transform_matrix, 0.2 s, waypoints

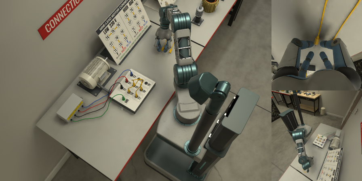R 434 -354 38, -14 32 -94, -92 32 25, 36, tips 0 -27 158, 28 0 158, 0 28 157, -27 0 157. Base. Camera -76 613 1539, 29 -36 -89, -83 -55 -5
matrix: -0.374 -0.916 -0.143 0.434 -0.894 0.315 0.319 -0.354 -0.247 0.247 -0.937 0.038; gripper: 0.036; thumb: 0.000 -0.027 0.158; index: 0.028 0.000 0.158; middle: 0.000 0.028 0.157; ring: -0.027 0.000 0.157
base: 0.000 0.000 0.000

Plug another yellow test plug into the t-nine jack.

matrix: -0.373 -0.917 -0.141 0.433 -0.895 0.316 0.314 -0.355 -0.243 0.244 -0.939 0.023; gripper: 0.029; thumb: 0.000 -0.023 0.157; index: 0.022 0.000 0.156; middle: 0.000 0.024 0.156; ring: -0.022 0.000 0.155
